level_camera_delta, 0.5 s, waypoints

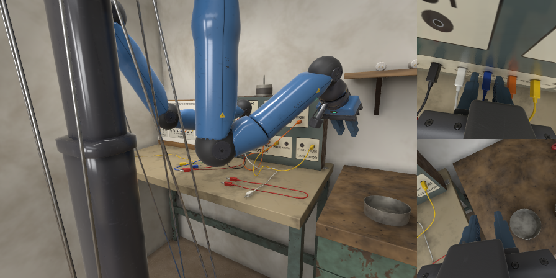R 404 141 671, 54 74 40, 59 0 -81, 27. L 227 256 1088, 39 75 53, 80 0 -60, 27. Base. Camera 373, -1 22 98, 100 5 0

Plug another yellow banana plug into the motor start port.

R500500500 L461462456500500500500 B500500500
